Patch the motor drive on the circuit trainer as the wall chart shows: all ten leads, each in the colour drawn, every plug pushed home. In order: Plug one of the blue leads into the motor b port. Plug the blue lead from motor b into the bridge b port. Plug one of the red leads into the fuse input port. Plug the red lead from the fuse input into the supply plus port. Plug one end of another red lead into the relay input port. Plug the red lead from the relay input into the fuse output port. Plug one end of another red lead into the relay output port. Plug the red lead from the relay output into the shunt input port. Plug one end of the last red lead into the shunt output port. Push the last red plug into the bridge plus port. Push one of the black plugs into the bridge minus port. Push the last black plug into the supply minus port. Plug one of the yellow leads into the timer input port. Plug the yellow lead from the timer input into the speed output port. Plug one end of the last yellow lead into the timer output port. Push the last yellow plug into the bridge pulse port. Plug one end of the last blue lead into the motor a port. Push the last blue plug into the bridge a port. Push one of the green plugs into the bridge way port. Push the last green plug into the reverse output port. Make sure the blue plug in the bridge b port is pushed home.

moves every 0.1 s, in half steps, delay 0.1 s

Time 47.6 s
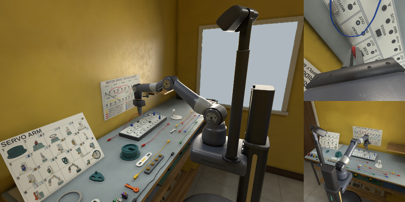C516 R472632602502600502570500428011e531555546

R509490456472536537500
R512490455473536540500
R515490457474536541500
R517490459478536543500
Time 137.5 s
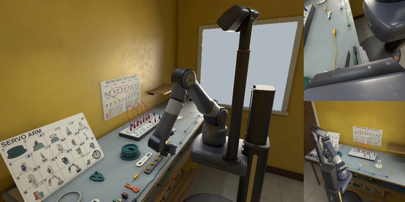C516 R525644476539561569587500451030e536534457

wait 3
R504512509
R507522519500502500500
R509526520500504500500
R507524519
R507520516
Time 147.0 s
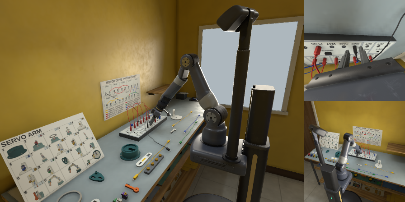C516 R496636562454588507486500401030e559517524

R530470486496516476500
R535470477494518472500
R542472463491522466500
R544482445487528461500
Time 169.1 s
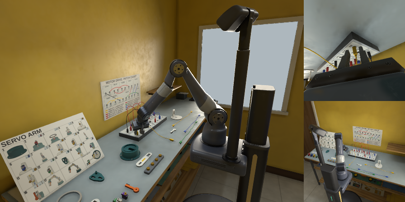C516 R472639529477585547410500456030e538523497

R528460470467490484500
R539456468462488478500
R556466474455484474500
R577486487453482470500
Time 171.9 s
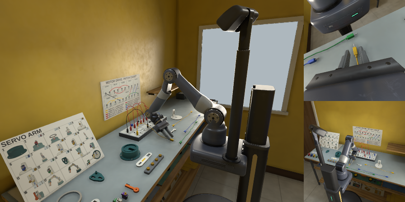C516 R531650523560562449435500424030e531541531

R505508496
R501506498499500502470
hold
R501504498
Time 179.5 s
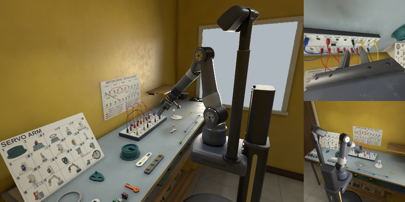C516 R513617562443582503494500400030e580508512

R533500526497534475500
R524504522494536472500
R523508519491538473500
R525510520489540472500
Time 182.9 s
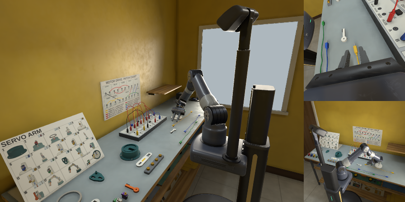C516 R544644587458561433415500553030e578547569

R501500498
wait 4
R496510491500502500500
R490522482
R488524481
R490522482500502500500
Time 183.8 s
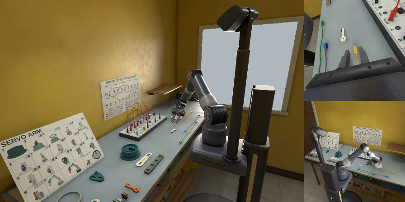C516 R542647584457561434416500554030e577548569

R492518486
R495514490
R499510494
R501506498502500501470
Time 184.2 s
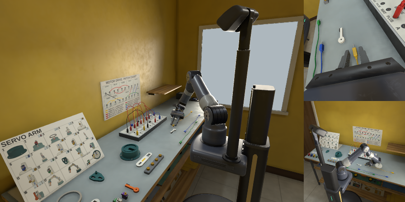C516 R541651582457561434416500555030e576549570

R501504498
R500504500
hold
hold
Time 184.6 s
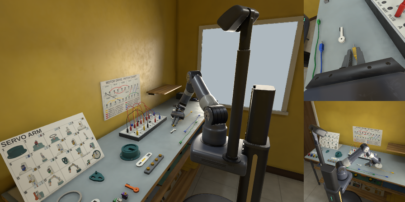C516 R541651582457561434416500554012e576550570

hold
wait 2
R497480489508496495500
R501456477514490492500
R511442453522480488500
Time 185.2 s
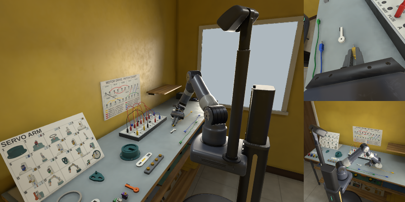C516 R541649580460564435415500553011e575543566

R523444429531472484500
R534452408539468482500
R538464399541464483500
R528470392543464484500
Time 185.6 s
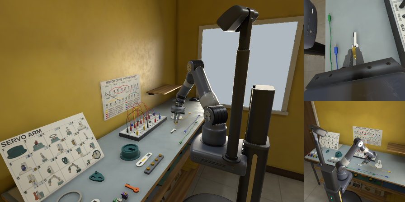C516 R546638564481583448406499533011e574521542

R508474394545464488500
R470480408545464493500
R430484430543464496500
R401488454545464500500
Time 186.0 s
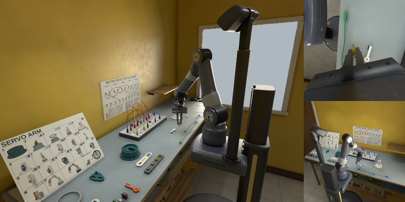C516 R544633543499597477400500506011e575509514

R387490474546464503500
R381492486545466507500
R378494494545464512500
R380494500545464514500
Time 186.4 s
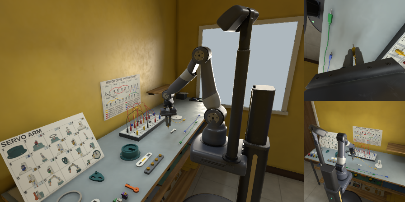C516 R520631537498599512402501478011e568509505

R382496504544464516500
R384502505542466519500
R390508506538468519500
R403514508530472519500
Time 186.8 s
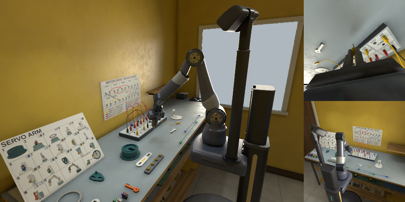C516 R497631537482591537411500455011e559512502

R421520509523480517500
R439524511514488511500
R455524512508492505500
R477516509
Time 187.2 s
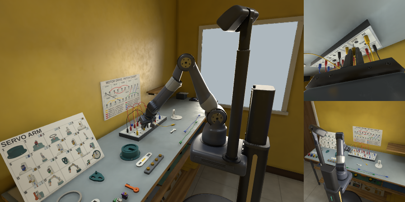C516 R479635538465581547419500441011e546518501

hold
hold
R503500502
hold
hold
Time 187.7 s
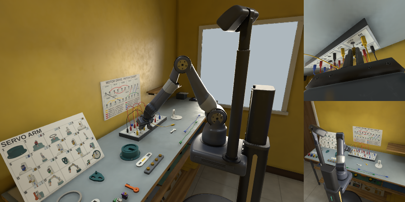C516 R476637539464580548420501440011e543520502

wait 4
R502498504
hold
R503498502501500503500
hold
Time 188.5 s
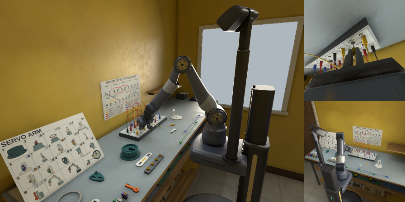C516 R476637540464580548420500440011e543520502

R502500501500500500500
hold
R502502501
R501506503501500503500
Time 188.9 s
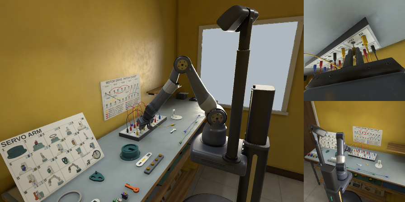C516 R476637540464580548420500440011e543520502

R500508504
R500506504
R500504504
R501502503
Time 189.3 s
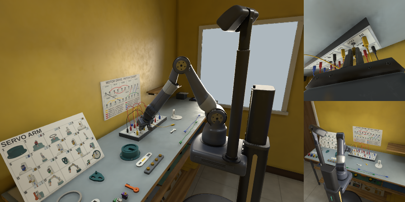C516 R476639540463579549420500440011e541521503

R502504501
R502506501
R502510501
R502514501
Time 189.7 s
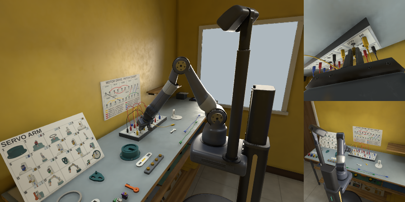C516 R476639540462579549420499440011e541522503

R503518502
R503516502
R503514502
R503516502
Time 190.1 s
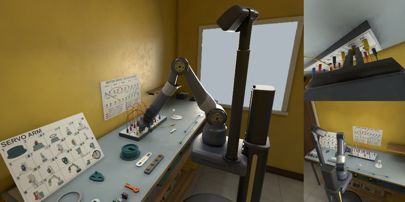C516 R476641540462579549420499439011e539523503

R503520502
R503524502
R503520502
R503526502
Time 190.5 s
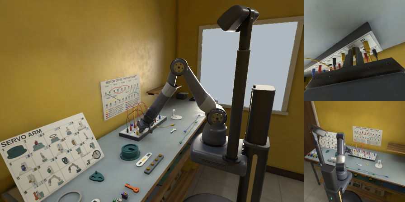C516 R476643540462578549420499439011e538524503

R501500503500500500500
R502500501498500496500
hold
hold
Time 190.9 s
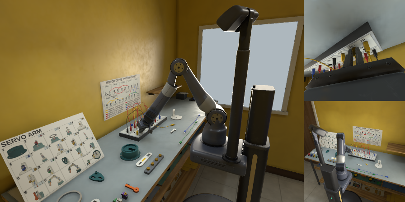C516 R476643540462579549420500440011e538524503

hold
hold
R503500502500500500510
R503500502498500499506
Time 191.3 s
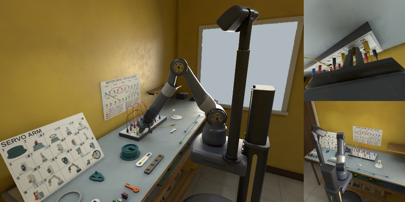C516 R476643540463579549420500440012e538524503

R503498499498500499514
R506488494497496498500
R513480487494492494500
R518474486491490492500
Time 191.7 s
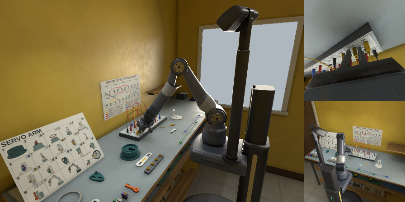C516 R477642539463580547422500438030e541521503

R520474484488486490500
R520474487489484488500
R522474488489484488500
R525474490487484487500
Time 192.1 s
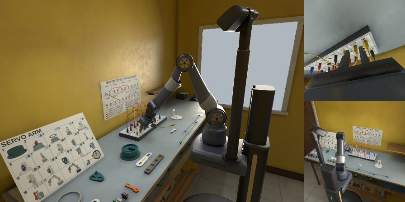C516 R481636536465586536428501430030e549516503

R530474493485482486500
R536474499485480483500
R542476508485476479500
R550484522481472474500
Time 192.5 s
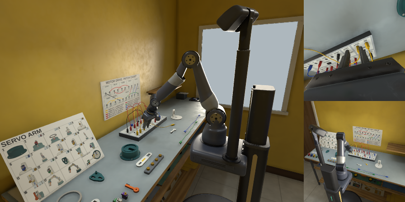C516 R488630535472593523439501421030e558513505

R558492539480466468500
R565500550480462464500
R567506559481460459500
R567508563486458455500
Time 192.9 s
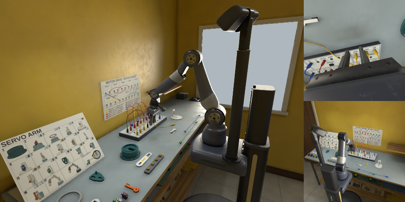C516 R499629543489599506458501409030e559513511

R564510567488458455500
R563514568494458454500
R562516570497458453500
R561516569501458453500
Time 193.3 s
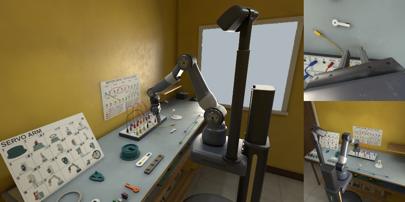C516 R514631559526596498493500400030e549522524

R561518572505458451500
R560518571509456451500
R556520568512458455500
R553524562514460459500
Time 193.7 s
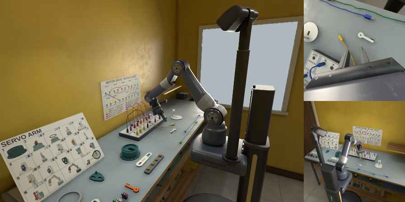C516 R527635574556581513524499403030e541530530

R547530553515464465500
R535532538514472474500
R526532526512480481500
R515522514508488491500
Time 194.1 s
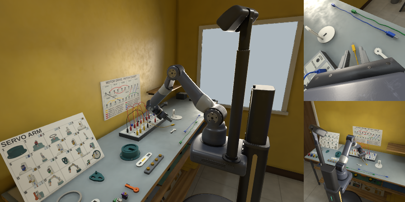C516 R536641583568566532544499410030e537536534

hold
R501500498501498498500
hold
hold
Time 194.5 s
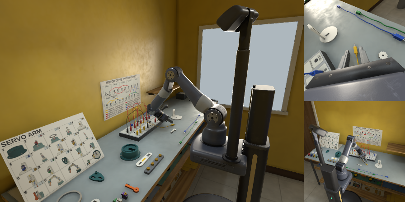C516 R537644585569561538549499413030e535539534

hold
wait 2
R508510505
R515522510
R517526511
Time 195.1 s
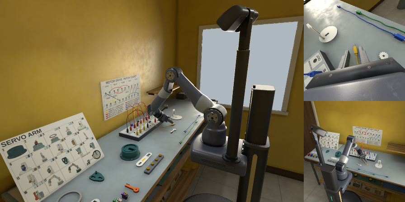C516 R538645586569561538549499413030e535539535

R516526508
R515520507
R510514504
R504510500
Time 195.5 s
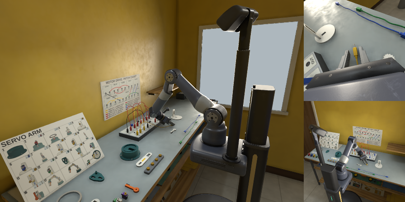C516 R541650588569561538549499413030e534542538

R503506499502498501470
R502504501
R502504501499500502500
hold
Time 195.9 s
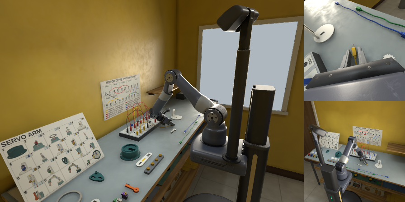C516 R541651587569561538549499413014e534543539

hold
hold
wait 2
R499480502495502511500
R494458498489506521500
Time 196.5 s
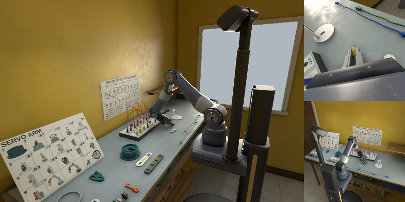C516 R541651587568562538549499413011e535541538

R484446492483512534500
R471450486479516544500
R455458481478516550500
R442470475479516553500
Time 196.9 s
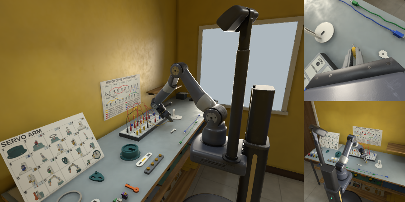C516 R537642586554580525542500409011e545530535

R436478474480518554500
R433480475479518555500
R433480475483518558500
R433480472484518559500
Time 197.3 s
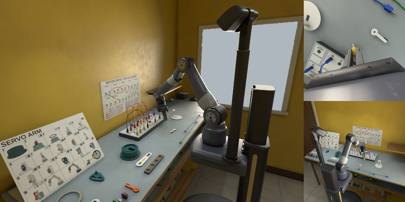C516 R522636580514599505528500404011e557521531

R433482472486518560500
R432484473489518559500
R433492475491516556500
R438500478492516554500
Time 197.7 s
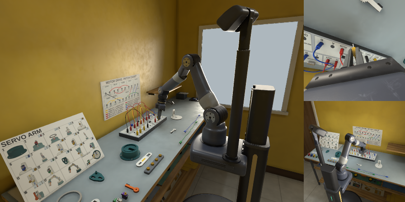C516 R507632574471596497514501401011e562518529

R452512486495514546500
R467520493498510534500
R478522498499506523500
R486518500500504514500
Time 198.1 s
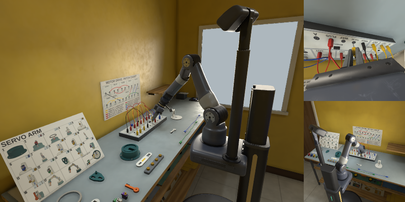C516 R497634572445584498505501400011e562519532

R494510498500502507500
R499504497
hold
hold
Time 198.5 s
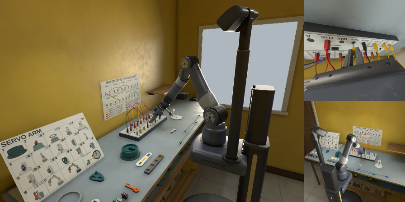C516 R495637572440580499503501400011e560521534

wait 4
R499498497
hold
hold
R502500501
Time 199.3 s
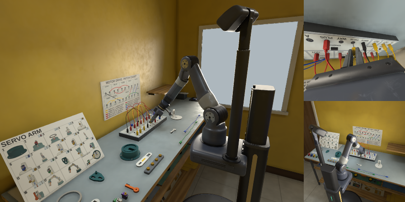C516 R495637571440580499503501400011e560521534

hold
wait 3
R500500500
R498504499
R497508501
